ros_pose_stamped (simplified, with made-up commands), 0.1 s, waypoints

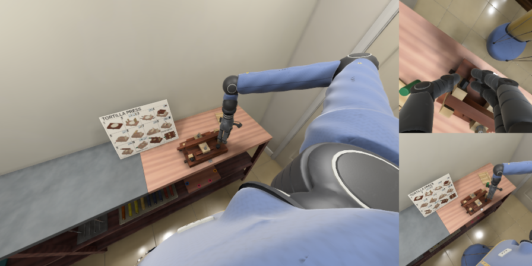R 516 -468 1015, -9 0 -100, -44 90 4, 23, tips 0 -23 177, 15 21 178, -15 23 178. Base. Head -30 49. Camera 124 -49 1701, 57 -32 -76, -50 -87 0
pose: {position: {x: 0.5165, y: -0.4675, z: 1.0154}, orientation: {x: 0.227, y: -0.973, z: -0.010, w: 0.043}}
gripper: {position: 0.0226}
thumb: {thumb_x: 0.0000, thumb_y: -0.0232, thumb_z: 0.1765}
index: {index_x: 0.0152, index_y: 0.0213, index_z: 0.1780}
middle: {middle_x: -0.0152, middle_y: 0.0226, middle_z: 0.1782}
base: {forward: 0.0000, left: 0.0000, turn_left: 0.000}
head: {pan: -0.520, tilt: 0.850}

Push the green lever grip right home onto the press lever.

pose: {position: {x: 0.5128, y: -0.4675, z: 1.0251}, orientation: {x: 0.226, y: -0.973, z: -0.015, w: 0.041}}
gripper: {position: 0.0222}
thumb: {thumb_x: 0.0000, thumb_y: -0.0228, thumb_z: 0.1757}
index: {index_x: 0.0152, index_y: 0.0210, index_z: 0.1781}
middle: {middle_x: -0.0152, middle_y: 0.0223, middle_z: 0.1785}
base: {forward: -0.0002, left: 0.0008, turn_left: 0.000}
head: {pan: -0.512, tilt: 0.852}
